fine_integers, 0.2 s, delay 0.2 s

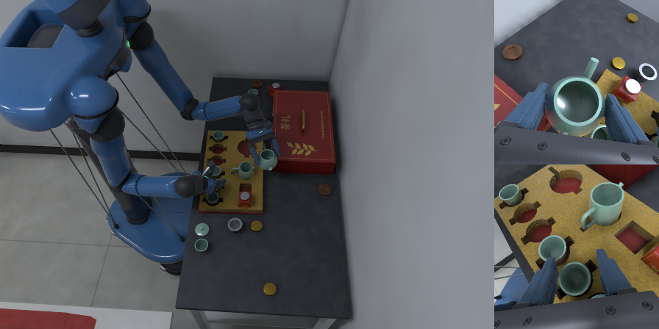R 379 -146 84, 35 61 -71, 87 -49 0, 56. L 578 -85 159, 35 -62 -71, -88 -48 -1, 79. Base. Camera 557 -911 1313, -4 56 -82, 100 6 -1
37870,-14633,8359,-22403,-13116,-9247,5559,57752,-8465,15885,22300,-13225,9306,7863,0,0,0

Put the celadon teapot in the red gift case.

46282,-14261,11725,-23648,-11573,-9732,7159,53184,-995,14483,21321,-14269,8816,6874,1,10,0
